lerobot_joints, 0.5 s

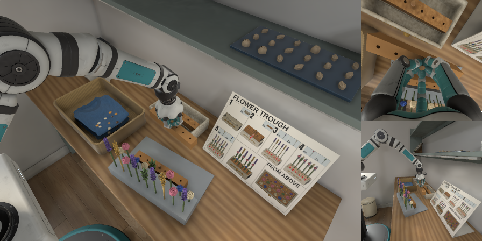R joints -2 38 93 4 40 116, 681 29 167, 16 5 -99, -44 -89 -11, 9, tips 0 -12 145, 12 -4 147, 7 10 146, -7 10 146, -11 -4 147. Torso joints 725. Base. Camera 294 -403 847, 47 46 -76, 72 -70 2
{"j1.pos": -1.6, "j2.pos": 37.5, "j3.pos": 92.8, "j4.pos": 3.8, "j5.pos": 40.5, "j6.pos": 115.7, "grip.pos": 5, "thumb_x.pos": 0.0, "thumb_y.pos": -12.0, "thumb_z.pos": 145.4, "index_x.pos": 11.6, "index_y.pos": -3.7, "index_z.pos": 147.0, "middle_x.pos": 7.3, "middle_y.pos": 10.2, "middle_z.pos": 146.2, "ring_x.pos": -7.1, "ring_y.pos": 9.9, "ring_z.pos": 145.7, "little_x.pos": -11.1, "little_y.pos": -3.6, "little_z.pos": 146.6, "t1.pos": 725.4, "forward.pos": 0.0, "left.pos": 0.0, "turn_left.pos": 0.0}

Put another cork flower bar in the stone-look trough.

{"j1.pos": -8.2, "j2.pos": 50.4, "j3.pos": 69.4, "j4.pos": 0.7, "j5.pos": 53.6, "j6.pos": 126.0, "grip.pos": 0, "thumb_x.pos": 0.0, "thumb_y.pos": -1.1, "thumb_z.pos": 139.0, "index_x.pos": -7.6, "index_y.pos": 2.8, "index_z.pos": 135.0, "middle_x.pos": -3.3, "middle_y.pos": -5.1, "middle_z.pos": 134.8, "ring_x.pos": 3.2, "ring_y.pos": -4.2, "ring_z.pos": 135.1, "little_x.pos": 6.9, "little_y.pos": 2.3, "little_z.pos": 134.6, "t1.pos": 725.5, "forward.pos": -0.2, "left.pos": -0.2, "turn_left.pos": 0.0}
